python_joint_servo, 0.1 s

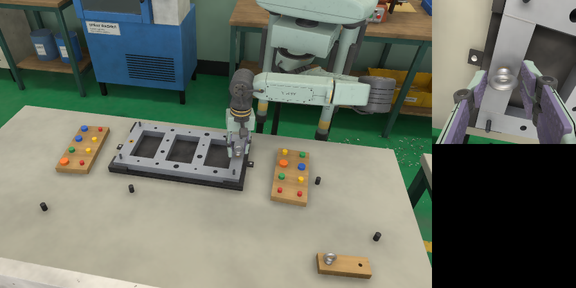R joints -61 108 75 133 67 88 -107, 552 -60 68, 0 0 -100, 54 -84 0, 41. Torso joints 573. Base. Camera 1320 262 806, -67 -35 -66, -47 88 1
arm.servo_j([-1.057, 1.890, 1.314, 2.317, 1.167, 1.531, -1.867])
arm.gripper.move(0.041)
torso.move(0.573)
base.move(0.000, 0.000, 0.000)

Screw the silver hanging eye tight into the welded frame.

arm.servo_j([-1.059, 1.898, 1.316, 2.318, 1.164, 1.525, -2.370])
arm.gripper.move(0.002)
